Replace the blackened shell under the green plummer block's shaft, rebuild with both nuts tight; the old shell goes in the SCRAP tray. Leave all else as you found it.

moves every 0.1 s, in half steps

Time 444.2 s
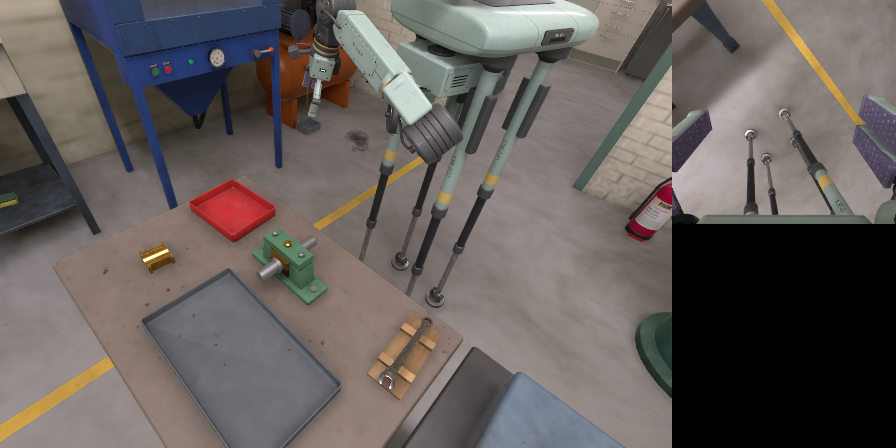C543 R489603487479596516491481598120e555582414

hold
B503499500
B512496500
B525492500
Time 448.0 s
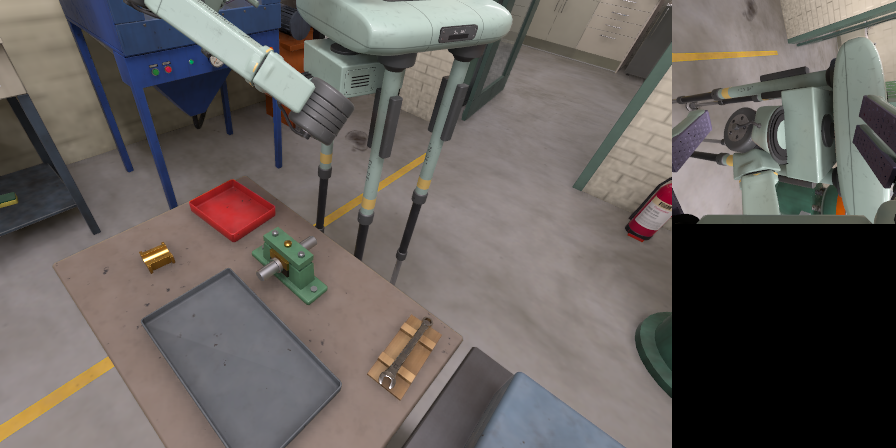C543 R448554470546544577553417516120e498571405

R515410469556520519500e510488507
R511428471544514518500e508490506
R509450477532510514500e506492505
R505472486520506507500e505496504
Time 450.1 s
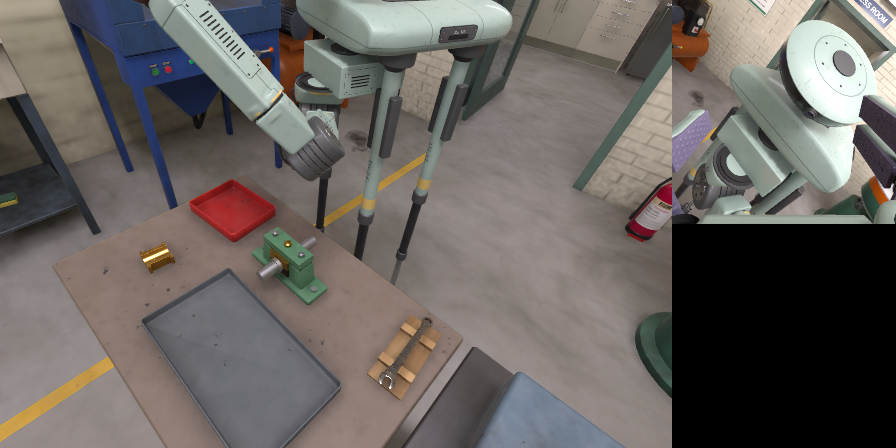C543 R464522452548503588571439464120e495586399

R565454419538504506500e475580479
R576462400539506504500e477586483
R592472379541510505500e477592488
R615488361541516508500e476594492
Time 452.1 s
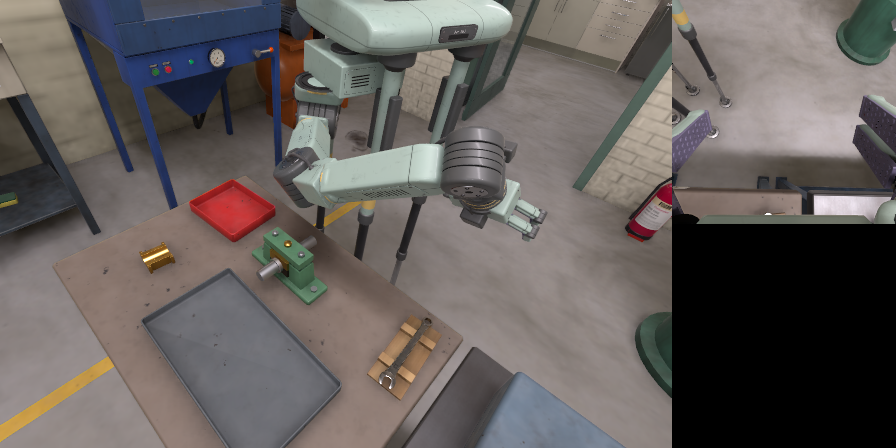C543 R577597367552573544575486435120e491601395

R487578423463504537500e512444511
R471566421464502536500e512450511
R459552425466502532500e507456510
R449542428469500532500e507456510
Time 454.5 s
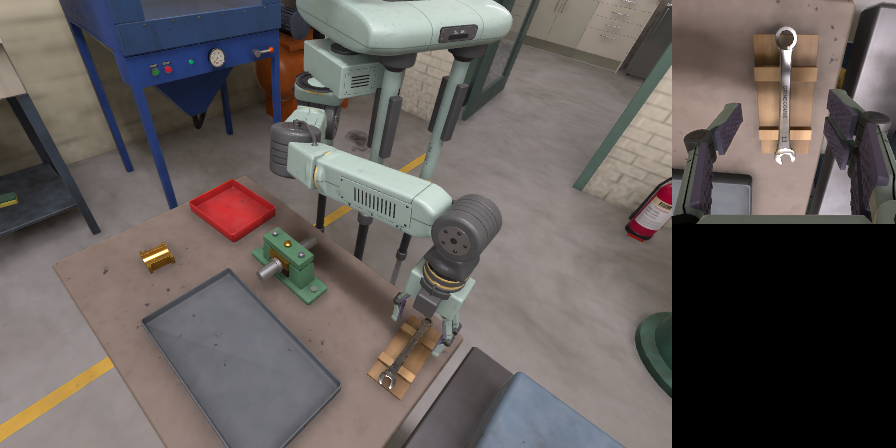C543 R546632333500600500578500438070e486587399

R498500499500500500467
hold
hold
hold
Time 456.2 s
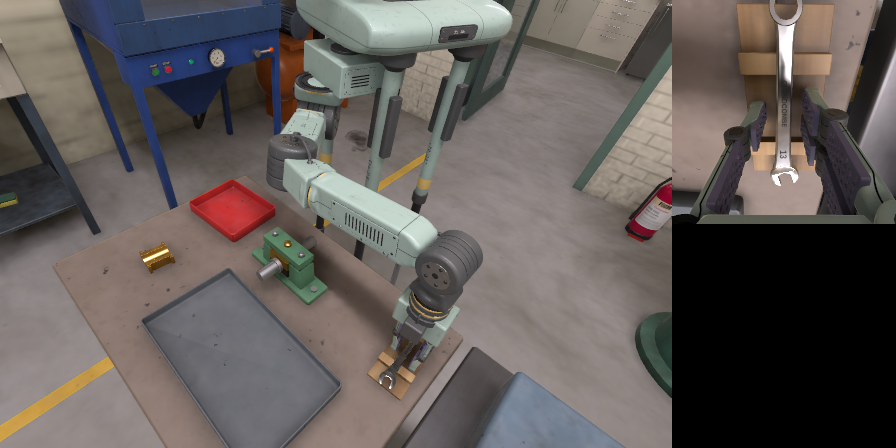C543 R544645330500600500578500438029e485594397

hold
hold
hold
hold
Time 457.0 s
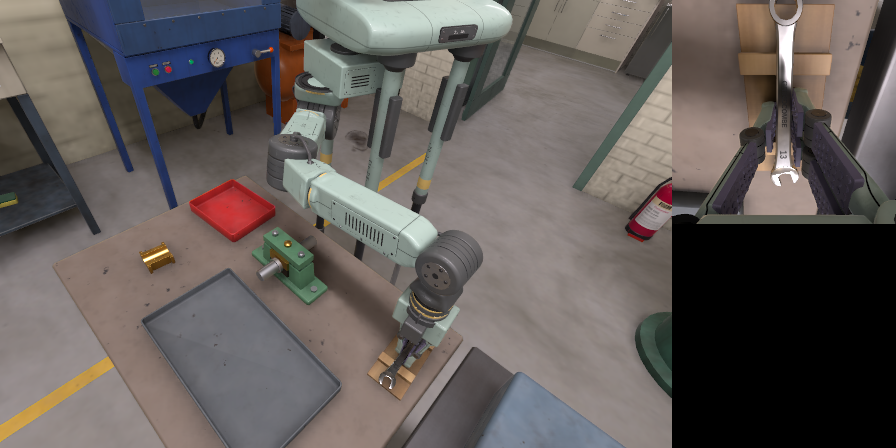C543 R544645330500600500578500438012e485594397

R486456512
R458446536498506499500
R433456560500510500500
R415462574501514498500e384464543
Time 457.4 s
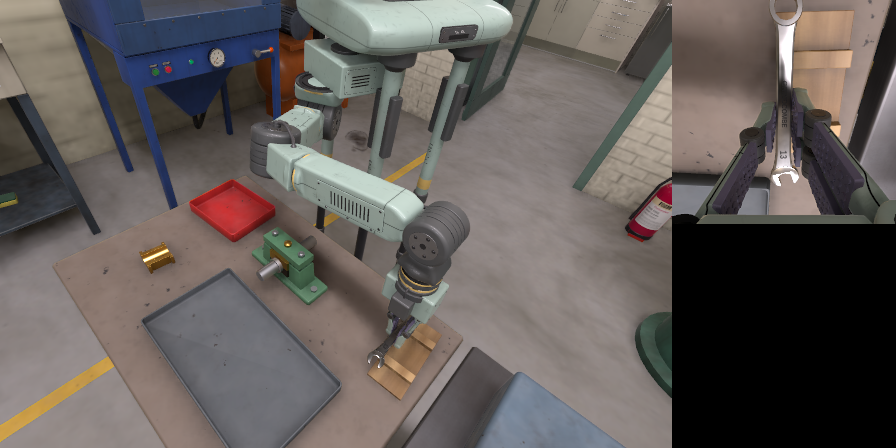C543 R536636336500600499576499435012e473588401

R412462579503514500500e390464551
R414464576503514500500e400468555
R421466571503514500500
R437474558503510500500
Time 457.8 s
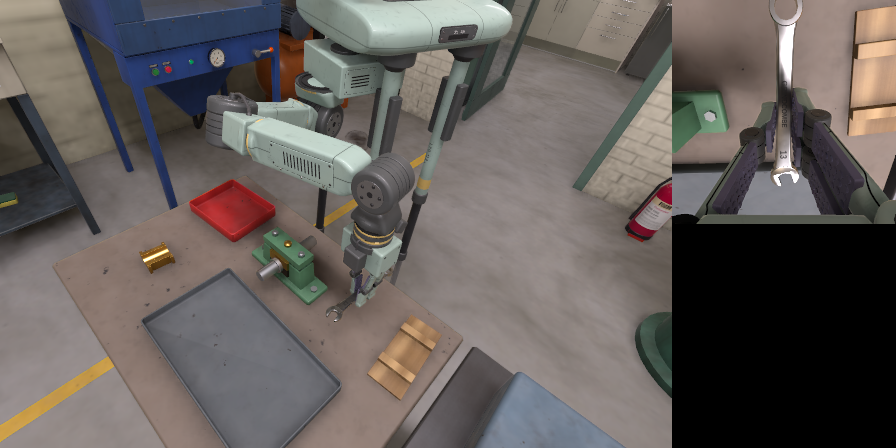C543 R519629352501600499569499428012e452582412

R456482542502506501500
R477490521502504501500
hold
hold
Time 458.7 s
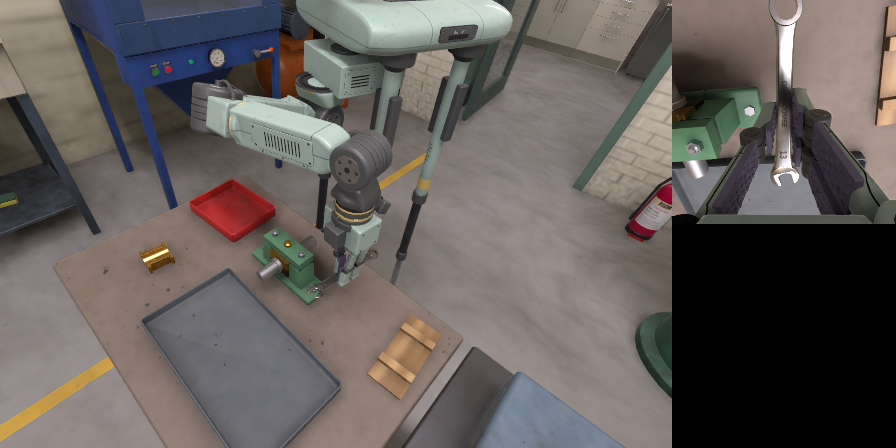C543 R513624358500600500566500425012e446579417

R476468557500508500500
R463488584502512501500
R456500604502514501500
R455502606503514500500
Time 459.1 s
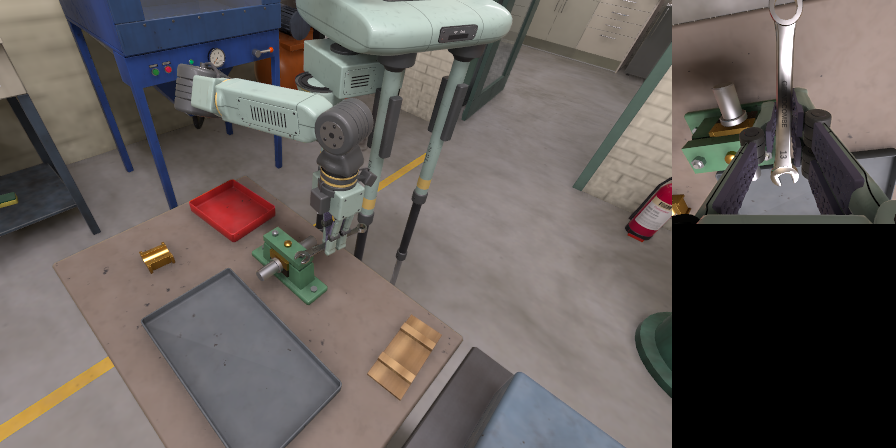C543 R506622376500600499560499420012e436576428

R455502606503514500500
R456502600503512500500
R466502579503510500500
R478504553
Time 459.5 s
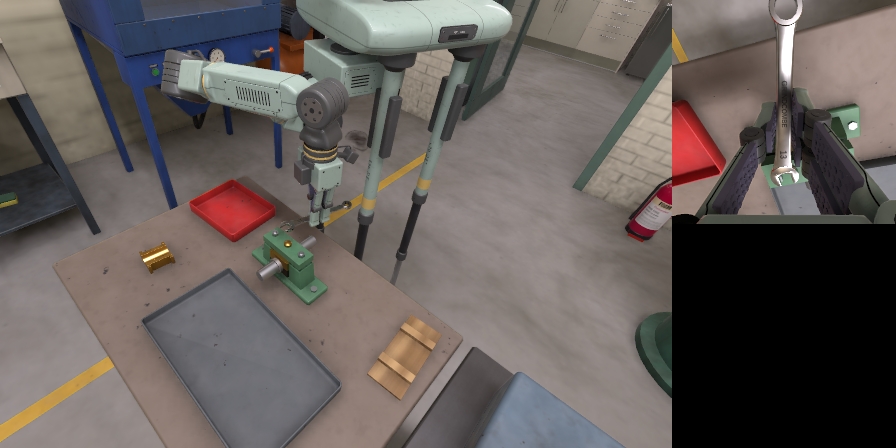C543 R498622394500600499554499416012e424576443

R488510526
R492516507502502501500
R497518498
R498516496
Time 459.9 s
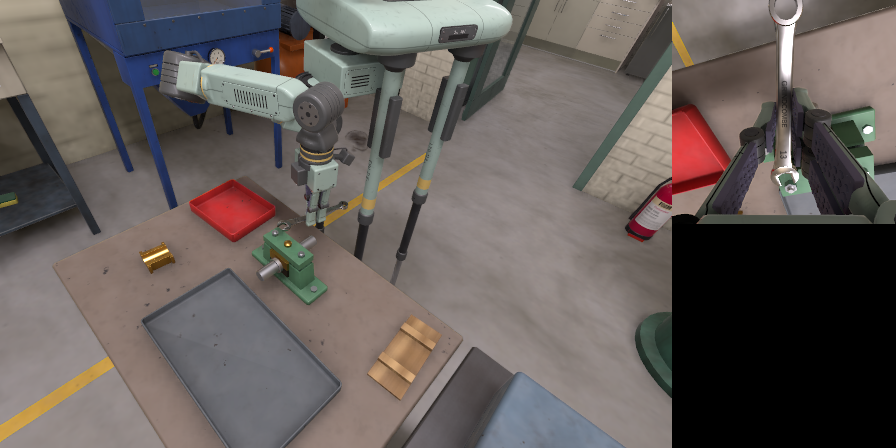C543 R496625396500600501553501415012e422577445

R495510494
R492504491
R490500490
R492500491
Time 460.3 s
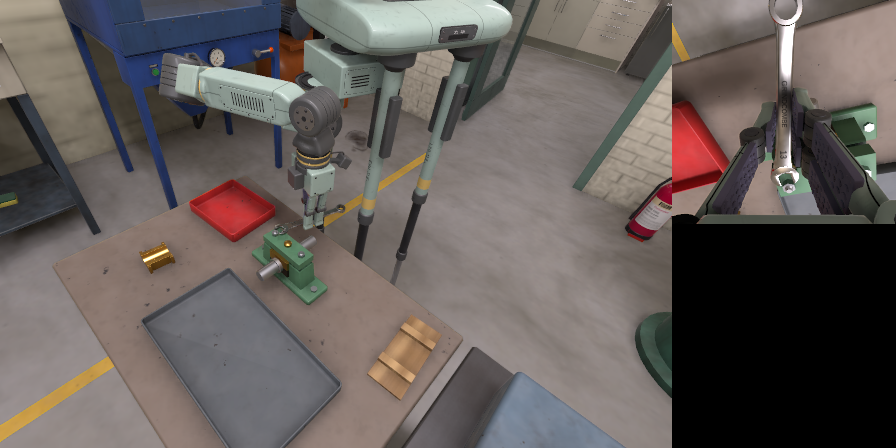C543 R495626394500600501553500415012e422578445

hold
R496500495
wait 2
R504500505
R511500513
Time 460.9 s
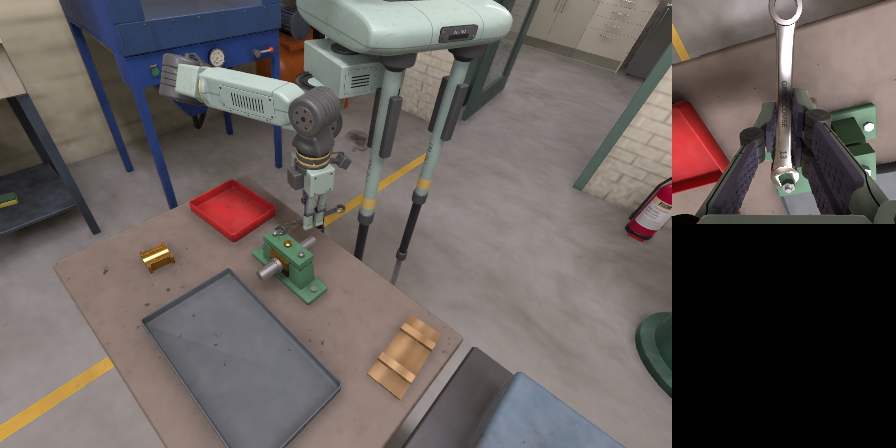C543 R495626394500600501552500415012e422578445

R511500513
hold
hold
hold
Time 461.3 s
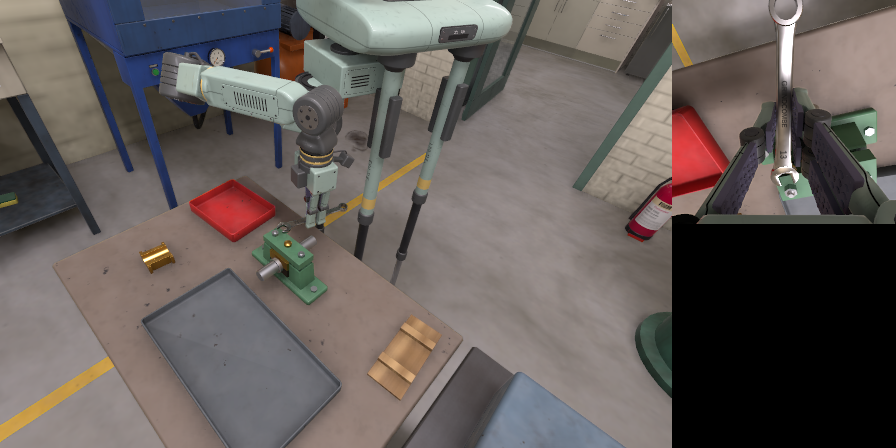C543 R496626396500600500553500415012e422578445

R496498495
R493498490
R491498488498500499500
R492500491
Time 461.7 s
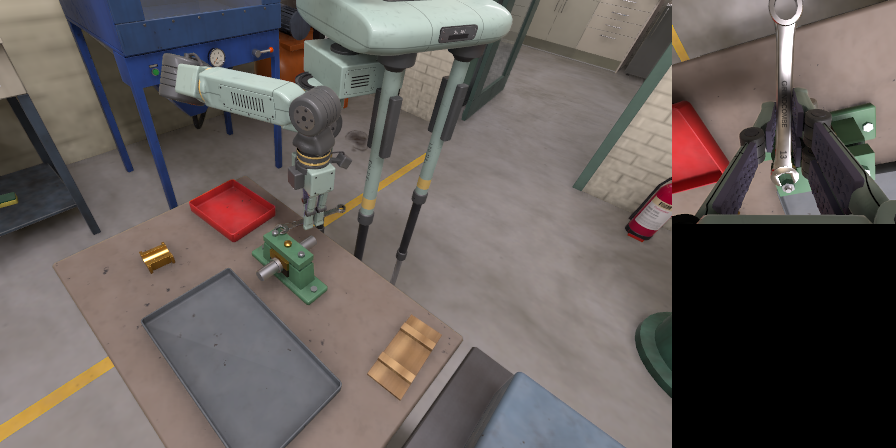C543 R495626394500600500553500415012e422578445

R495500494
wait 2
R500498500
R500498500500498500500
hold
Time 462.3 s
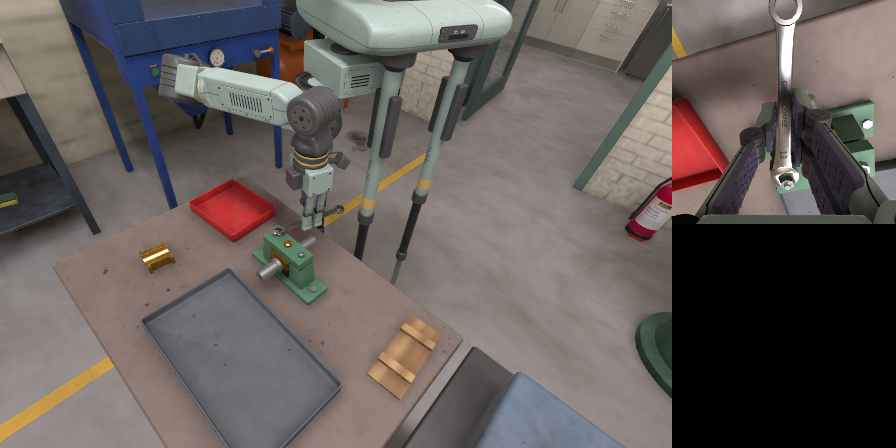C543 R494626393500600500553500415012e422578446

R497500498
R493500492
R489500494500492500500
R486500505500478500500
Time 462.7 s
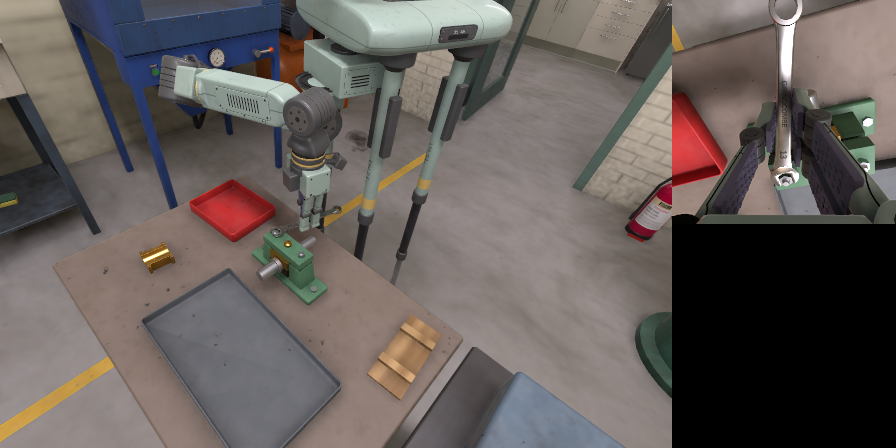C543 R493626392500600500554500416012e421579446

R485500514500468500500
R484500518500464503500
R481500519500460503500
R479500519500458503500
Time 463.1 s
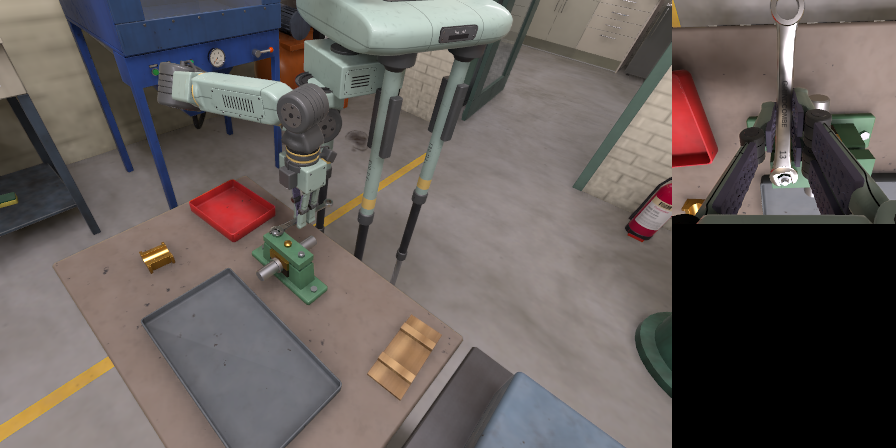C543 R490626396501600499573499432012e418583448

R477500518500458503500
R478498516502458501500e488512516
R477498515502460501500e493490527
R478500513500462503500e491490528
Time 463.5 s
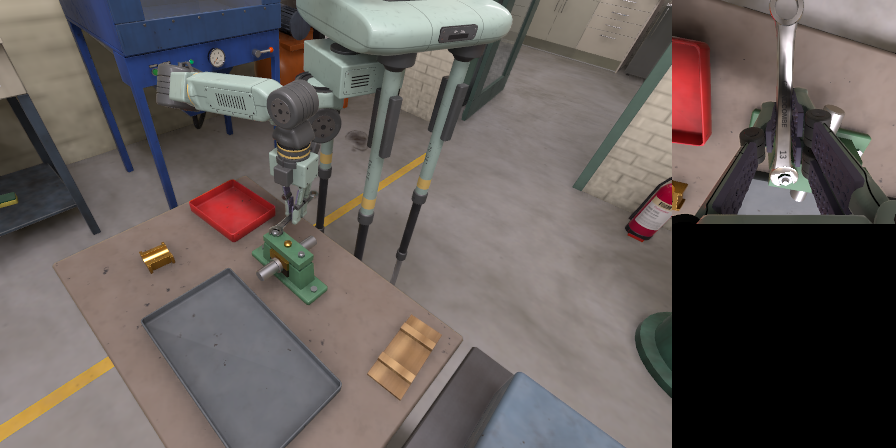C543 R485626399501600500589499455012e415586452

R477500511500464503500e491504518
R478500509500466500500e491512516
R482498504500474500500e494502515
Re497496510
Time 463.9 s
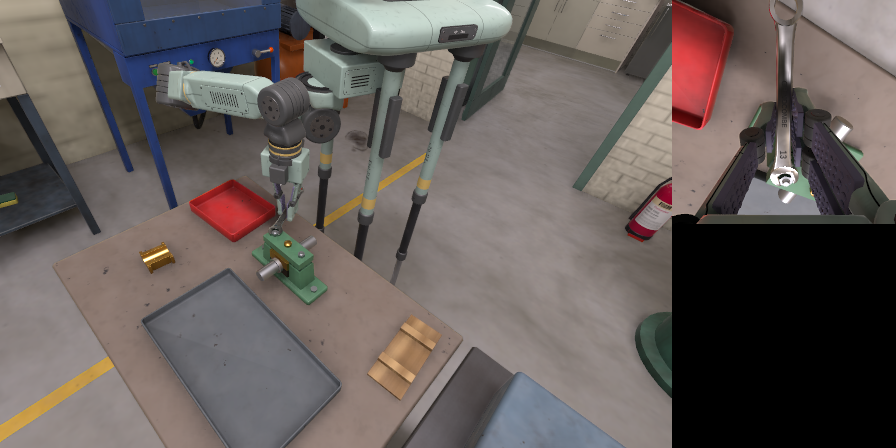C543 R481626400501600500597499476012e413587456

R497498500500498503500
R500500500
hold
R503500500500504500500
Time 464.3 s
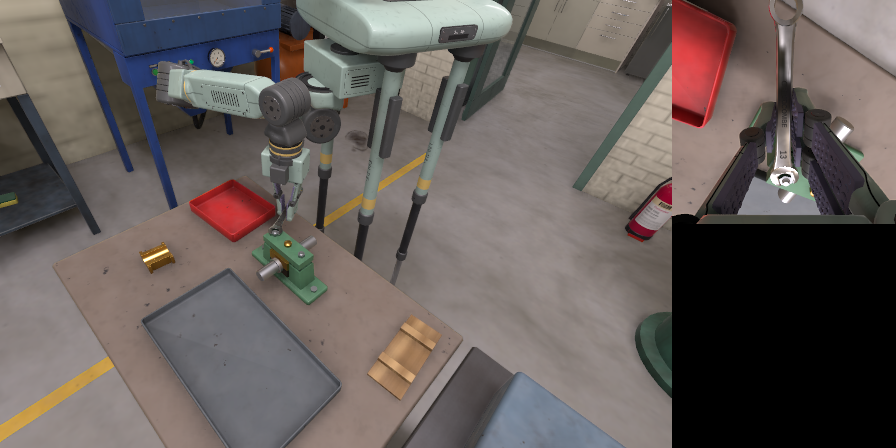C543 R481626400500600500597500475012e414586456

R507500498500510500500
R508500503500510500500
R503498512
R500498520
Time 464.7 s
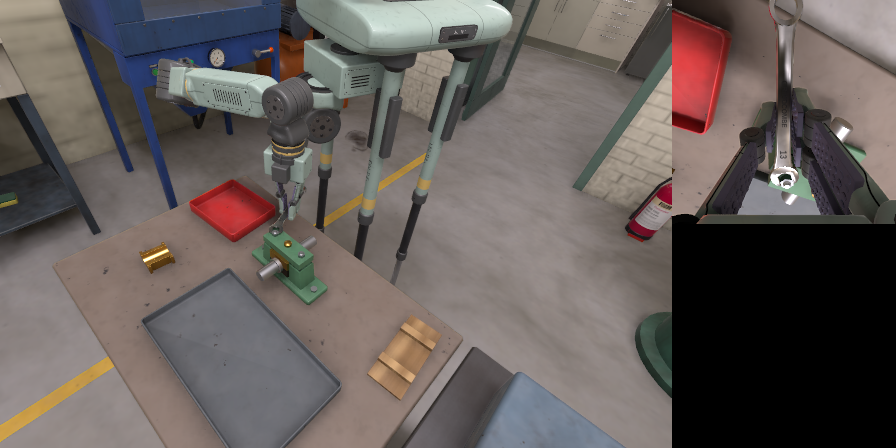C543 R482626401500600500595500470012e414585456

R502500521
R504490515501502498500
R505468504501504498500
R521458485500516500500
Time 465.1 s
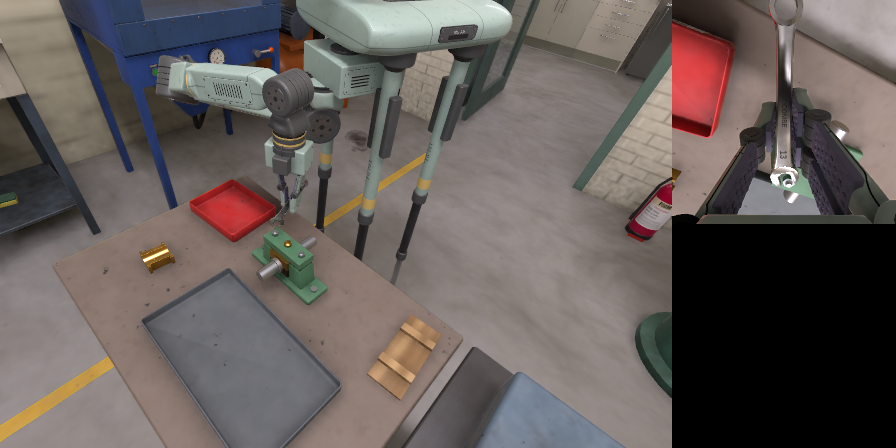C543 R483622404501600500595499468012e414584458

R549466464500534500500
R569486447500548500500
R581502438500556500500e555468419
R585510436498560499500e557496403
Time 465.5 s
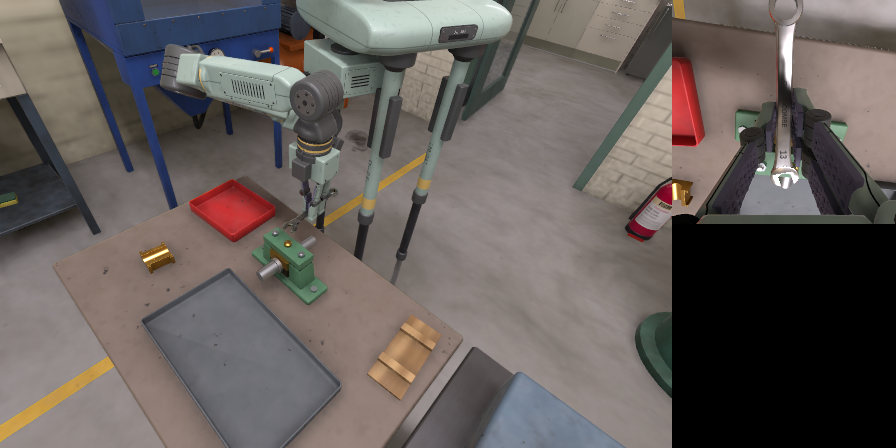C543 R498620393500600501578500438012e423574446

R583514437498558499500e556508407
R571512448498550499500e552508426
R549508464498536499500e538516446
R529510477498522499500e520522463
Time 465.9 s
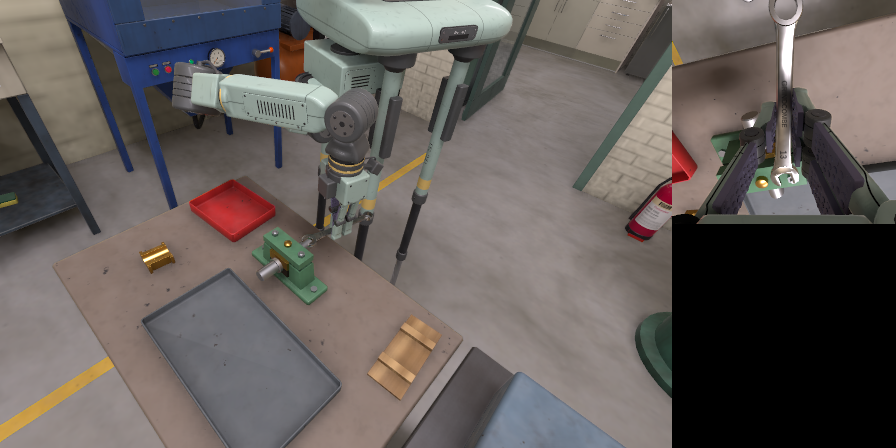C543 R511622383500600500555500416012e434576430

R511516488e506518482
R501518496e500512493
R497518498500500500500
R495514496
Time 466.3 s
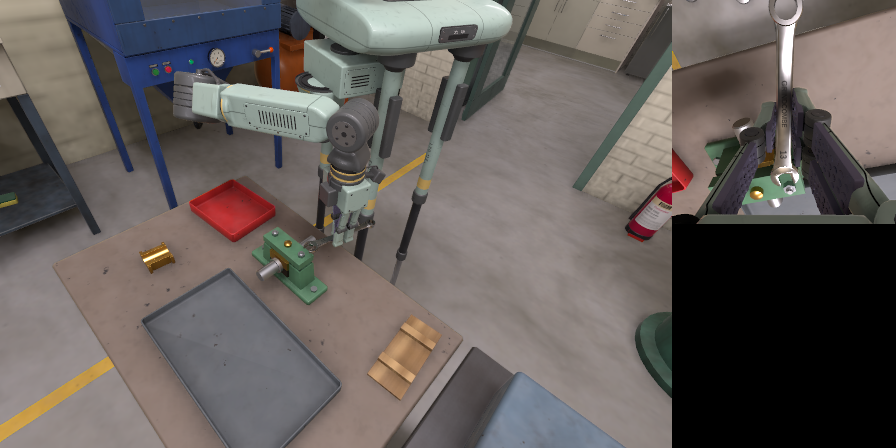C543 R511626382501600500553500415012e434579427

R493508492
R492500491
R490498490
R492498494
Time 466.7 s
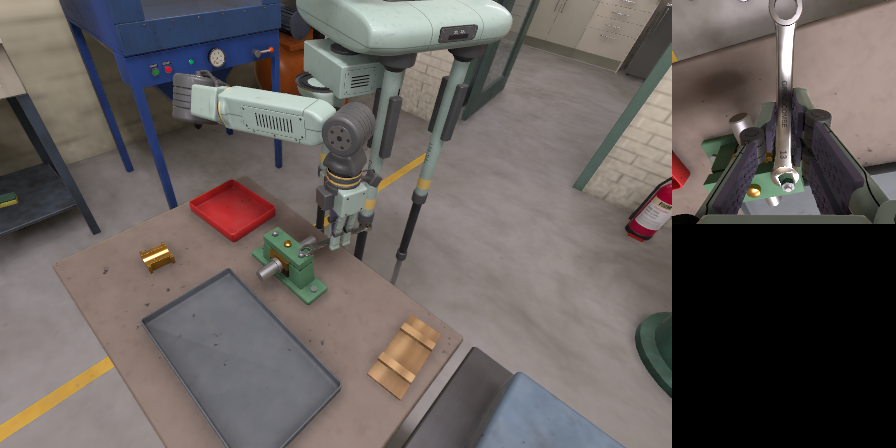C543 R509626380500600500553500415012e434580427

R495500496
hold
hold
hold
R496498495
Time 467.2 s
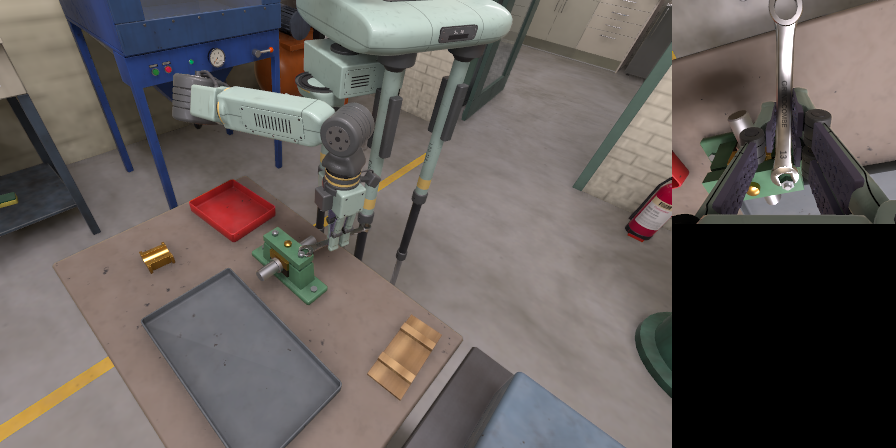C543 R509626380500600500553500415012e433580428

R490498490500498500500
R487500498500486500500
R486500512499474502500
R487500518499466502500
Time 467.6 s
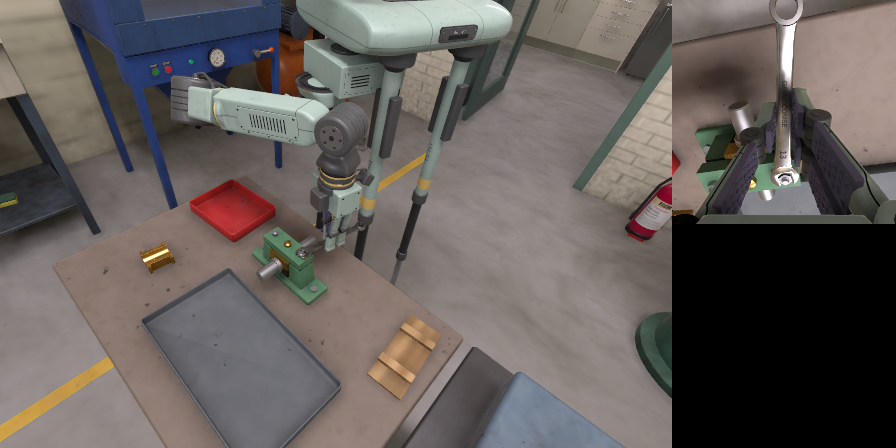C543 R507626379501600500560499420012e432581429

R483500520502462501500
R480500520502460501500
R479500519502458501500
R479500519502460501500
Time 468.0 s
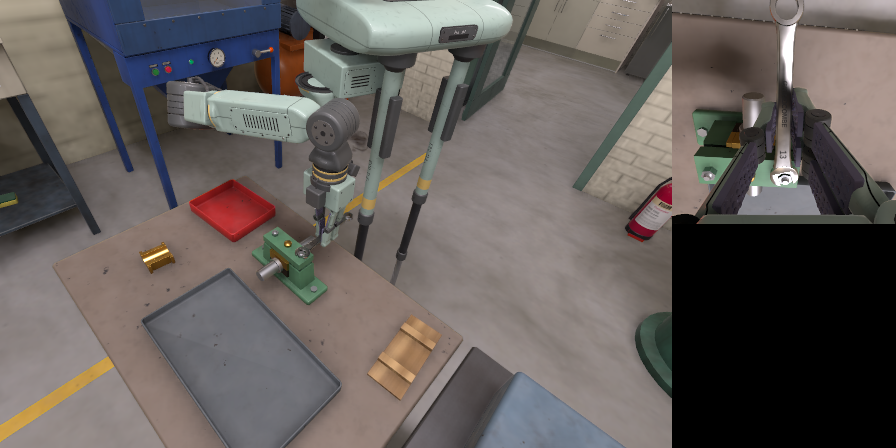C543 R503626383501600500580499440012e429585431

R478500516500462503500
R478500513502462501500e486498519
R478498513502464501500e485486527
R477500511502464501500e486492522
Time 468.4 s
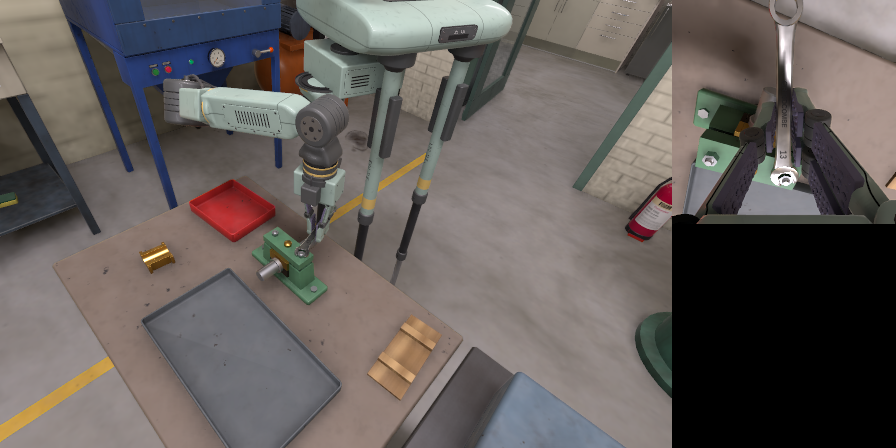C543 R498626386501600500593499464012e425586434

R480500507499468502500
R486500505499480502500
hold
hold
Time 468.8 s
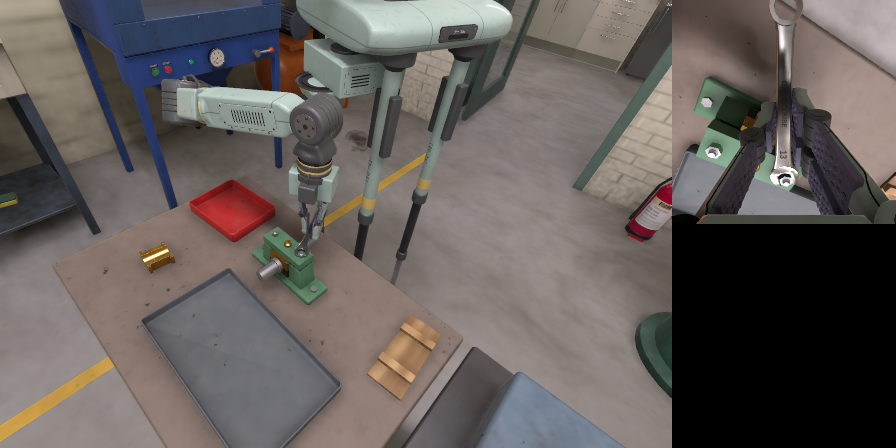C543 R496626387500600500597500476012e423587436

hold
R504498498500506500500
R508500499500512500500
R507500508
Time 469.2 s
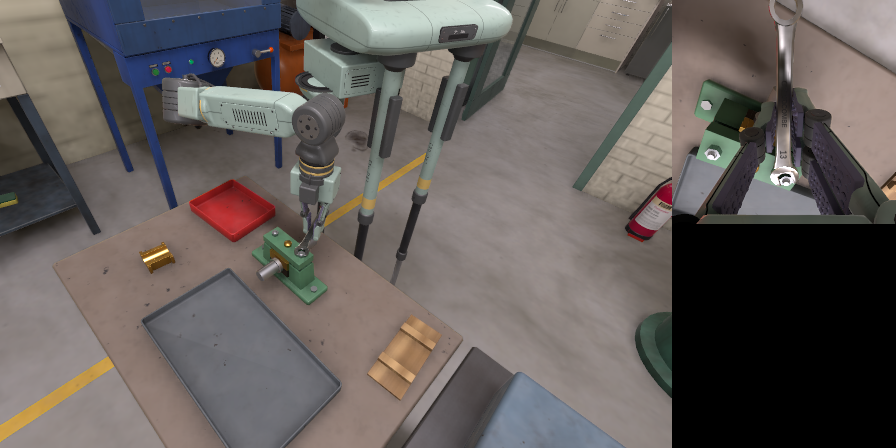C543 R497626387500600500596500471012e424586436

R503500517
R500498520
R501494518501500498500
R504476508
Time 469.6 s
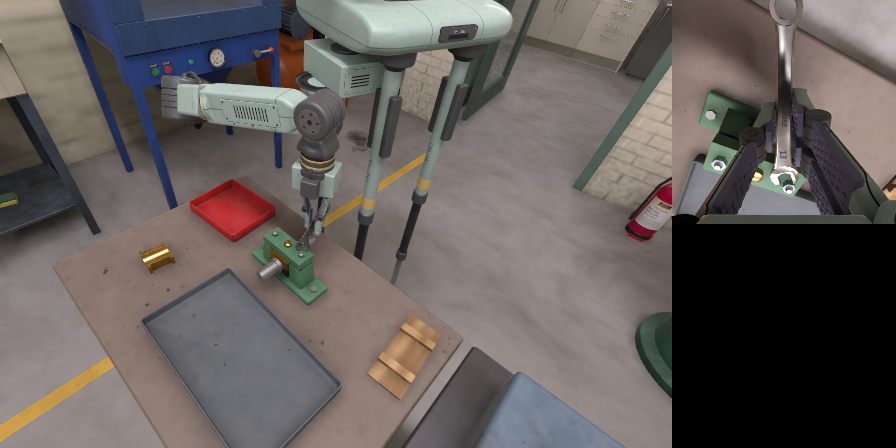C543 R497625390500600500595500470012e423586438

R508458493500502500500
R527462463500508500500
R550480435500512500500
R566506417500514500500
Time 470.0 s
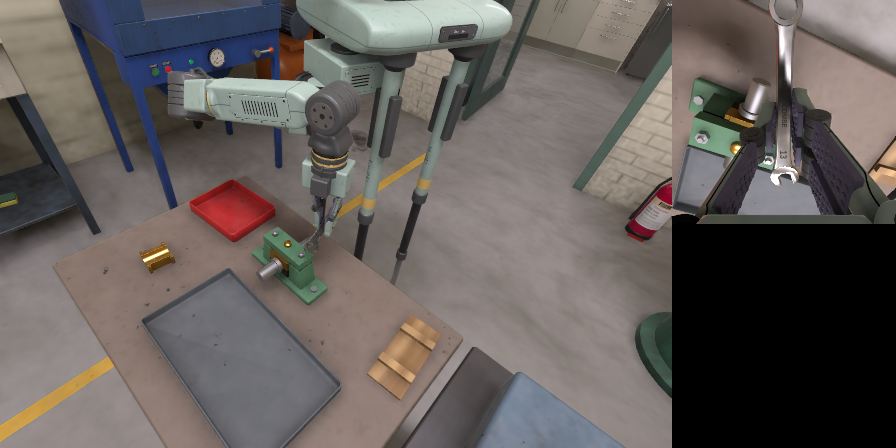C543 R504619381500600501594500465012e430581432

R570522408500516500500
R572530406497516500500
R573532405497516500500
R573532405497516500500
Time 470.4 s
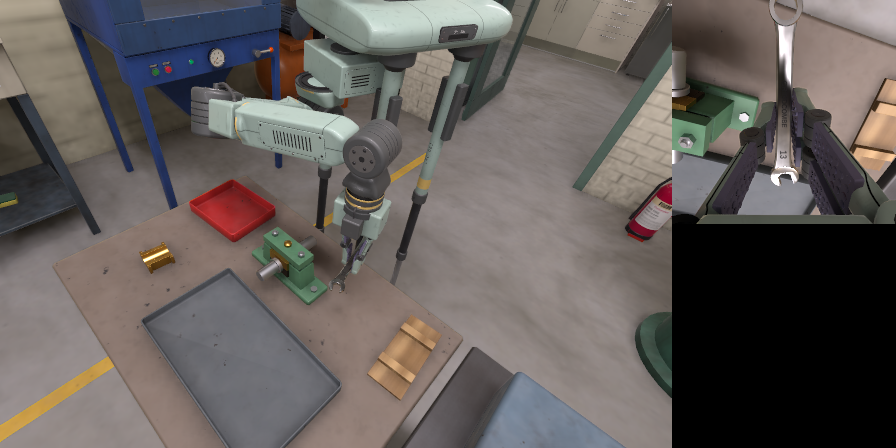C543 R519625362500600501589501454012e446581416

R573532405498516499500
R572532406498516499500
R572532406497516500500
R570530408496516499500
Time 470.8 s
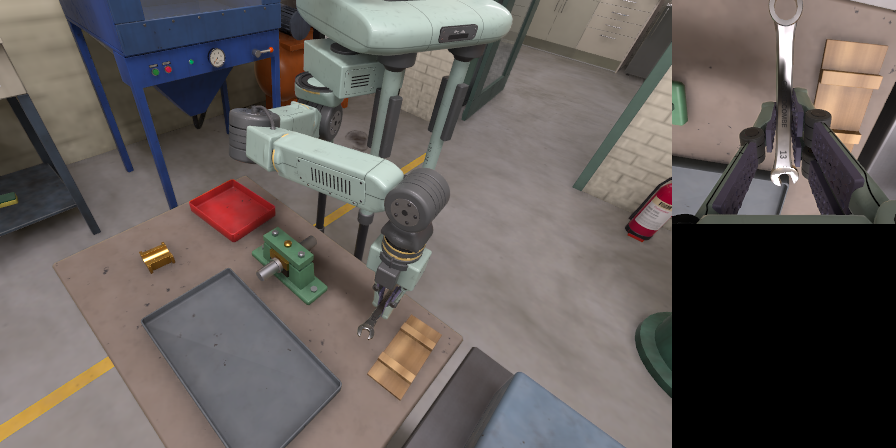C543 R534631342500600501583501444012e466585404

R567530415496516499500
R550524435497512500500
R534516453497508500500
R516508475
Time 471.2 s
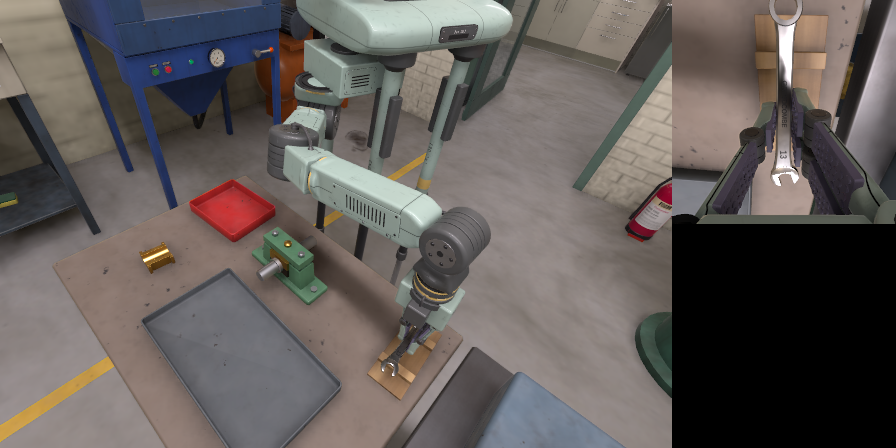C543 R544636330500600501578500438012e485589398

R504504491
hold
hold
R502516501
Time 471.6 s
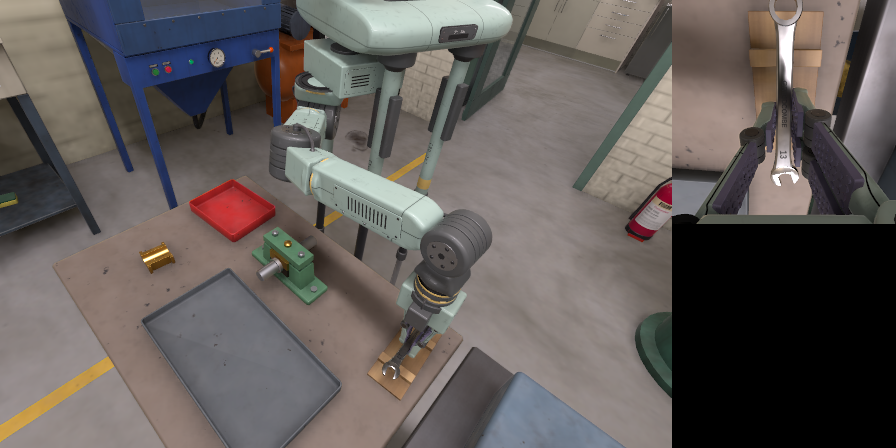C543 R544636330500600500578500438012e486589398

R502532501
R502536501
R502530501
R502524501
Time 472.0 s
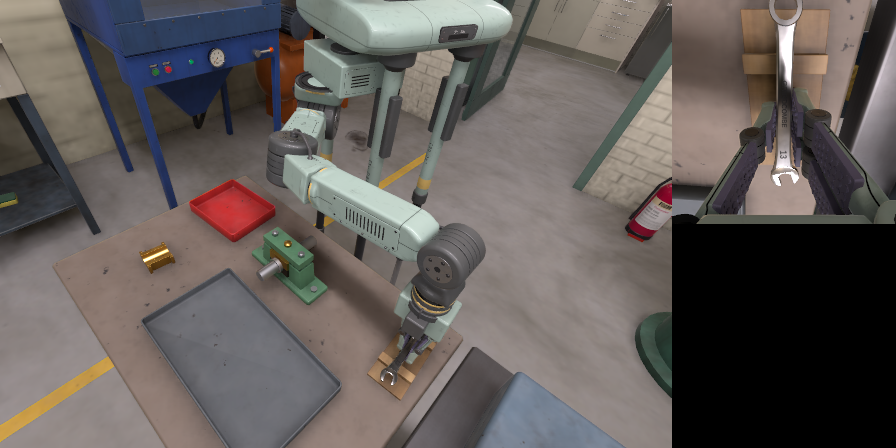C543 R544643330500600500578500438012e485592397

R500520500
R500512500
R500504500500500500517
hold
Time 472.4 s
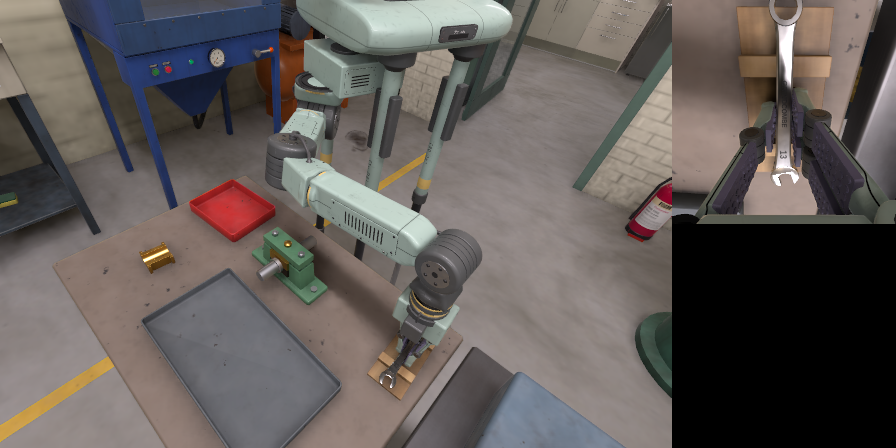C543 R544645330500600500578500438014e484593397

hold
hold
hold
hold
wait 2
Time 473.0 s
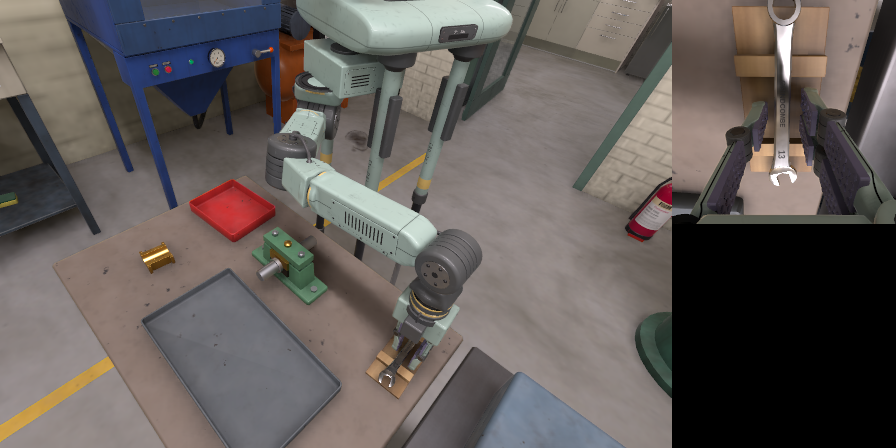C543 R544645330500600500578500438030e484593397

R499476502
R495450504500506500492
R482432514500528500500
R465436527500554500500
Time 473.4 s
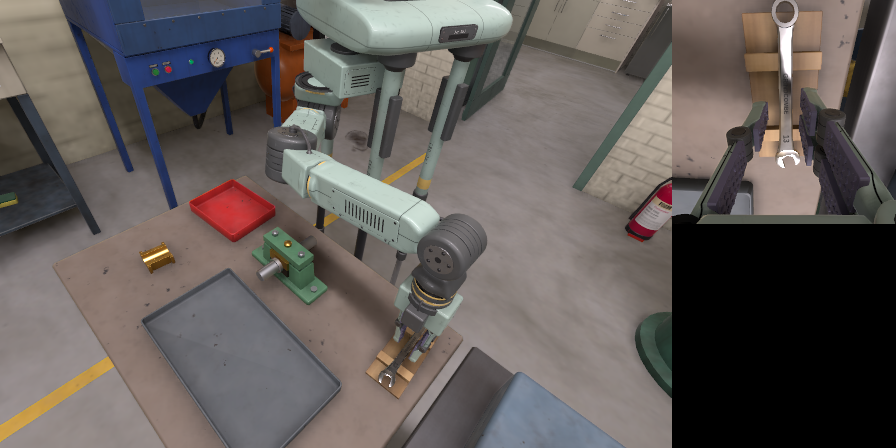C543 R543637331500600500573500432026e483589398

R450452538500574500500
R444472543500584500500
R441482543501590498500
R440484545503592500500
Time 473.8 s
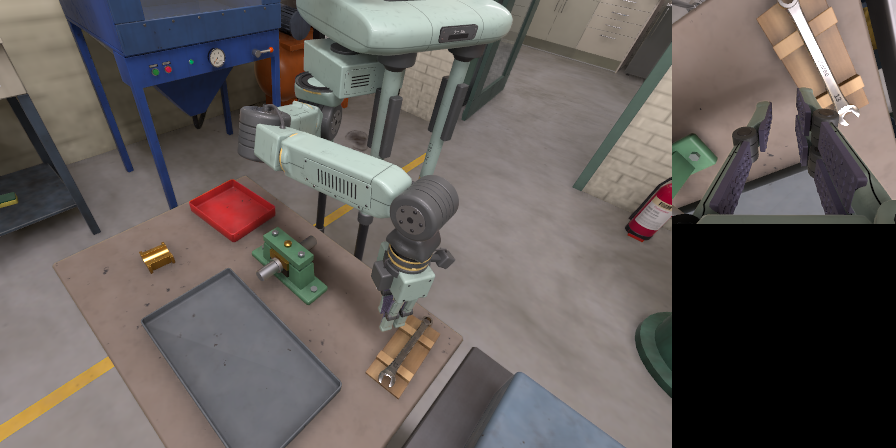C543 R532629339500600499524499403021e469582404

R441484546503590500500
R441484546502592501500e437476538
R440484545500592500500e434488539
R441484546501590498500e439490539
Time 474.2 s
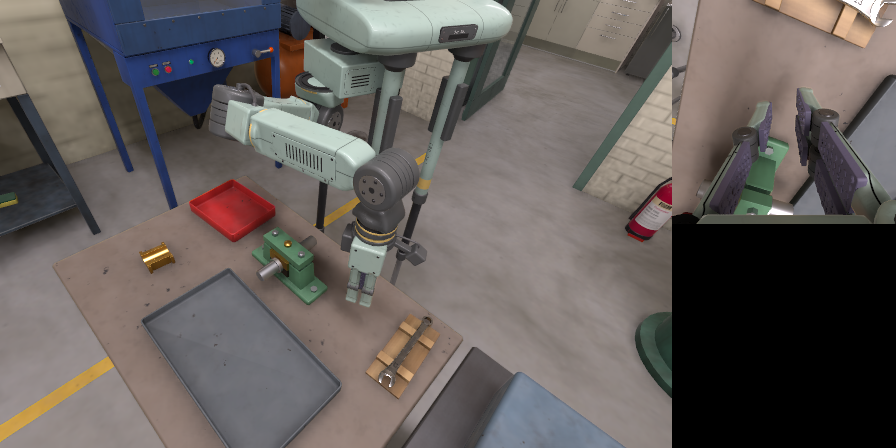C543 R519626349500600499461499408021e455577412

R441484546503590500500e440498538
R441482546503592500500e445492541
R442484545502592501500e445502541
R441484543500590500500e448500544
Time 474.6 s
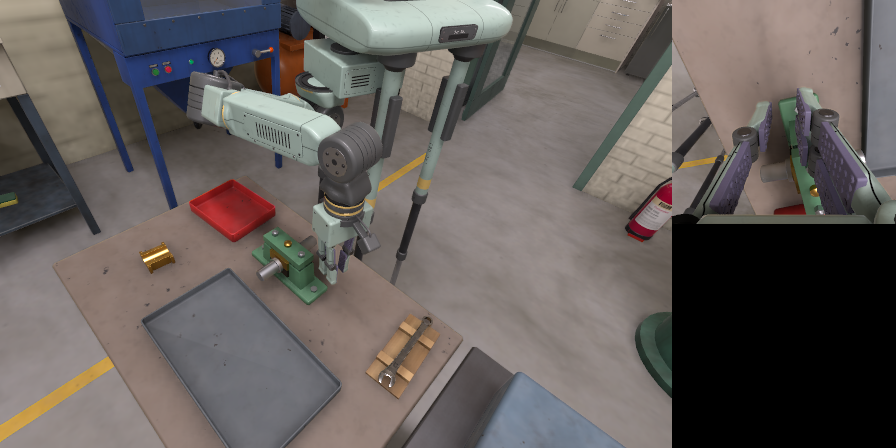C543 R507622359500600499413500450022e443576421

R440484545501592498500e450490550
R440484545503592500500e450496550
R441484546502592501500e455496551
R442484545502592501500e458490556
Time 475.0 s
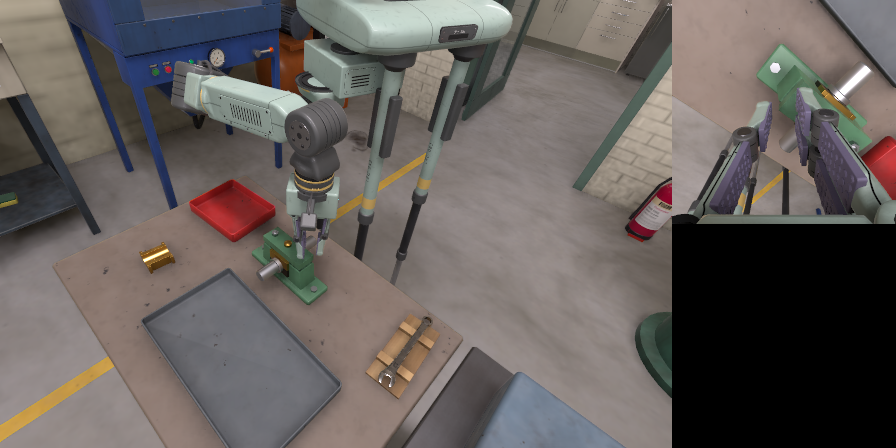C543 R495619368500600499401500514021e433575432

R442484545503590500500e460498555
R441484546501590498500e463494560
R440490545500590500500e467484568
R445496541502586501500e468498556
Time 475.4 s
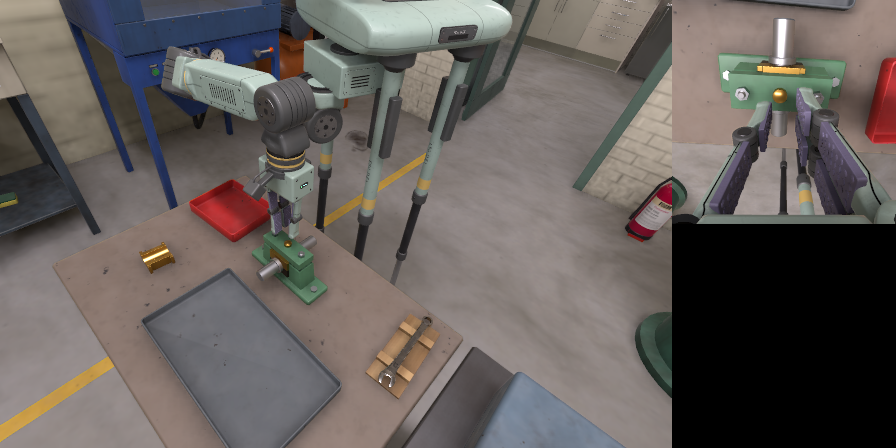C543 R483616377500600499429501570022e425573445

R460514530502564501500e472518534
R479532515503532500500
R492526507502512501500
R498510503500504500500
